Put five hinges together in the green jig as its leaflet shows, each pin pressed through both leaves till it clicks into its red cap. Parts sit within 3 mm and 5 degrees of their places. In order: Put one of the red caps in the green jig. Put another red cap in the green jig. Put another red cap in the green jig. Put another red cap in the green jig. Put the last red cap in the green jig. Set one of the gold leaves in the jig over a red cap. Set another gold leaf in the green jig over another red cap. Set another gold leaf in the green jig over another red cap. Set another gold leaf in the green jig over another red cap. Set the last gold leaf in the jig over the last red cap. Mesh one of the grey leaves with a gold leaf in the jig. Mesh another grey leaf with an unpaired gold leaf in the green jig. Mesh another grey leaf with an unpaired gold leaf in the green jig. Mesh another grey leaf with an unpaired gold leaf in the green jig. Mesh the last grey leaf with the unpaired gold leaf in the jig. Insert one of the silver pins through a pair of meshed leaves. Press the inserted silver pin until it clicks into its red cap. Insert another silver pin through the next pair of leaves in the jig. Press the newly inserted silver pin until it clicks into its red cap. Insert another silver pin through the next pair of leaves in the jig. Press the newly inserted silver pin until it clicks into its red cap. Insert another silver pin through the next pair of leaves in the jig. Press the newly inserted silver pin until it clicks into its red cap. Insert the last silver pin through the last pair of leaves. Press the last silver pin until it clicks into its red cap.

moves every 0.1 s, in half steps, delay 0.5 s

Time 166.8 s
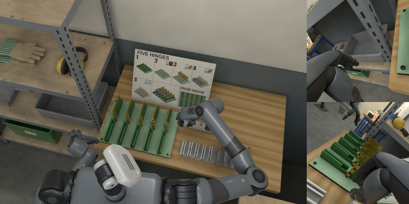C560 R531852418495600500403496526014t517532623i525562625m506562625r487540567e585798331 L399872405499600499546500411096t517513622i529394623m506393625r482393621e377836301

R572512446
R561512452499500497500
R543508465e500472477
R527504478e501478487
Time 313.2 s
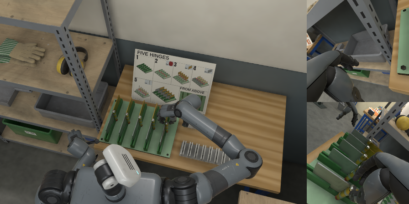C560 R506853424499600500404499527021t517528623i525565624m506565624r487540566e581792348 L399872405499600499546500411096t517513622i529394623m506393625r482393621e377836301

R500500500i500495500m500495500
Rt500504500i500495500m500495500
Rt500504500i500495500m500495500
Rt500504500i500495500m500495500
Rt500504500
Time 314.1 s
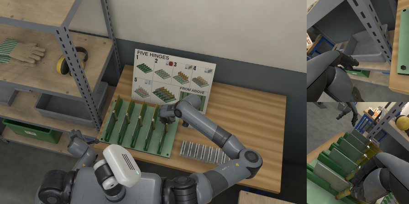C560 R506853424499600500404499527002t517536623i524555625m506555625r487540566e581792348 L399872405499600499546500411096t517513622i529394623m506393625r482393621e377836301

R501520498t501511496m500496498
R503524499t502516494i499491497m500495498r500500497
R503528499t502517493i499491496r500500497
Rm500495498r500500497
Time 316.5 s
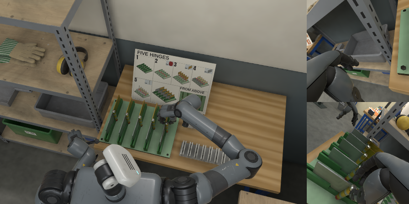C560 R506854425499600500404499527020t517529624i525565625m506565624r487540566e580793348 L399872405499600499546500411096t517513622i529394623m506393625r482393621e377836301

hold
hold
Rt500503500i500497500m500497500
Rt500506500i499494500m500495500
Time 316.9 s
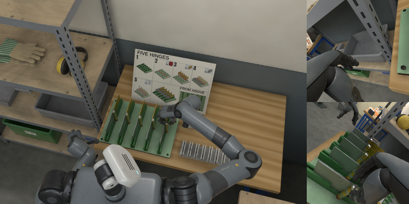C560 R507855424499600500404499527020t517528624i525565625m506565624r487540566e580794348 L399872405499600499546500411096t517513622i529394623m506393625r482393621e377836301

R500502500
Rt500505500i499494500m500495500
Rt500501500i499494500m500499500
Rt500499500i499494500
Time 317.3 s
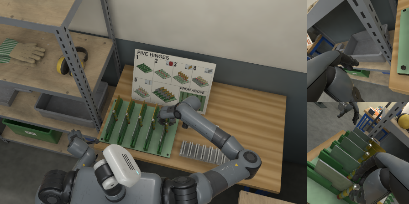C560 R506857424499600500404499527020t517528624i525565625m506565625r487540566e580794348 L399872405499600499546500411096t517513622i529394623m506393625r482393621e377836301

Rt500503499i500498499m500498499
Rt501508498i500498499m500496499r500500499
Rt501509498r500500497
R500496500i500499499
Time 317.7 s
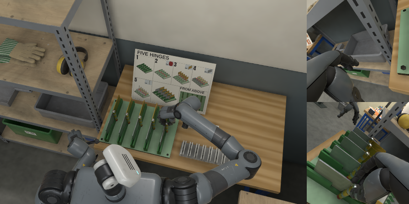C560 R506857424499600500404499527010t517533624i525559625m506560625r487540566e580794348 L399872405499600499546500411096t517513622i529394623m506393625r482393621e377836301

R500490500i500498499m500496498r500500497
R500488500m500495498r500500497
R500488500t500506498
Ri500498499r500500497
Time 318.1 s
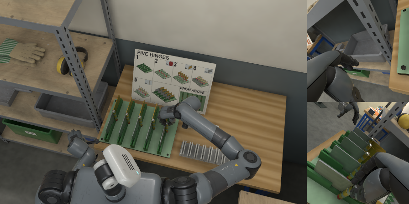C560 R506857424499600500404499527008t517534624i524556625m506560625r487540566e580794348 L399872405499600499546500411096t517513622i529394623m506393625r482393621e377836301

Rt499500500i500499500m500499500r500501498
hold
Rr500501500
R500498500t500499500i500501500r500500501
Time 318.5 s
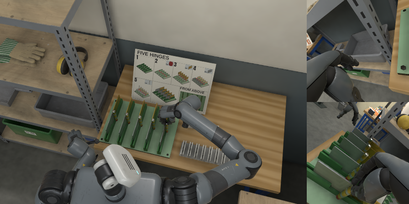C560 R506855424499600500404499527002t518538623i524555624m506558624r487540563e580794348 L399872405499600499546500411096t517513622i529394623m506393625r482393621e377836301

R500488500t500493501i501507501m500506501r500500502
R503472499t500482502i502518502m500516501r500499505
R511448500t500475501i502520501m500522500r500499505
R525428501i502520500m500519500r500499505e513460494
R551426500t500488499e520450482
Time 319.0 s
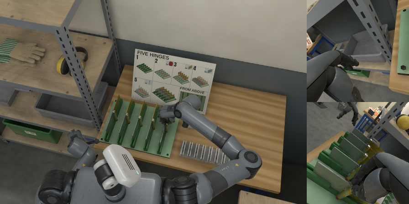C560 R506855424499600500404499527000t517539622i524554624m506557624r487541560e580793348 L399872405499600499546500411096t517513622i529394623m506393625r482393621e377836301

R575436500
R587444503t500498500
R591450502
R587456503
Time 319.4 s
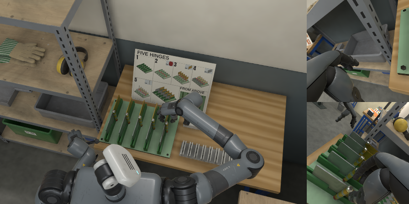C560 R508846425499600500404499527035t517521624i526571626m506574625r487540565e581791347 L399872405499600499546500411096t517513622i529394623m506393625r482393621e377836301

R577460501
R555472502
R533484502
R516492502
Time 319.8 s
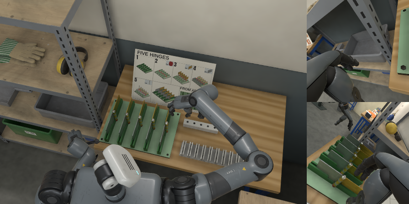C560 R525832425499600500404499527052t517513623i527581625m506581625r487540567e586781342 L399872405499600499546500411096t517513622i529394623m506393625r482393621e377836301

hold
hold
R498500499
hold
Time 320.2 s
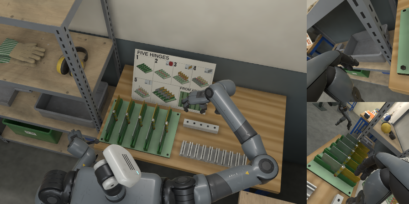C560 R539825425499600500404499527052t517513624i527581625m506581625r487540567e588776337 L399872405499600499546500411096t517513622i529394623m506393625r482393621e377836301

hold
hold
hold
hold
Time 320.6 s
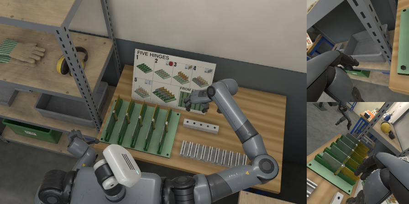C560 R541824425499600500404499527052t517513624i527581625m506581625r487540567e588776337 L399872405499600499546500411096t517513622i529394623m506393625r482393621e377836301

hold
hold
hold
hold
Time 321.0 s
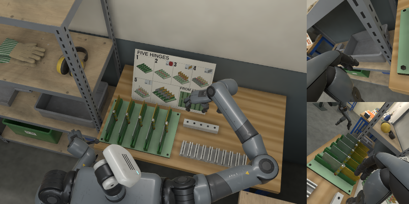C560 R540824425499600500404499527052t517513624i527581625m506581625r487540567e588776337 L399872405499600499546500411096t517513622i529394623m506393625r482393621e377836301

hold
hold
hold
hold
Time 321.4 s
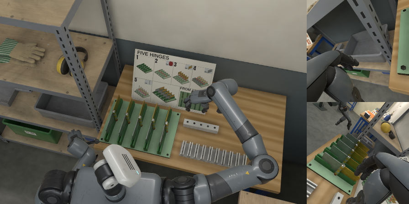C560 R540824425499600500404499527052t517513624i527581625m506581625r487540567e588776337 L399872405499600499546500411096t517513622i529394623m506393625r482393621e377836301

done
